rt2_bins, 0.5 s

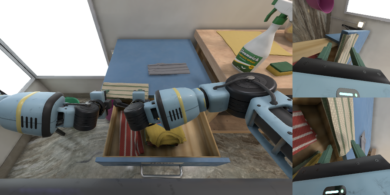R 556 30 124, 82 0 -58, 58 0 82, 60. L 554 194 124, 81 0 -58, 58 0 81, 59. Base. Head 0 52. Camera 207 0 570, 62 0 -79, 0 -100 0

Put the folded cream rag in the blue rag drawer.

0 136 129 127 128 128 128 116 138 128 127 128 128 128 119 128 128 128 128 128
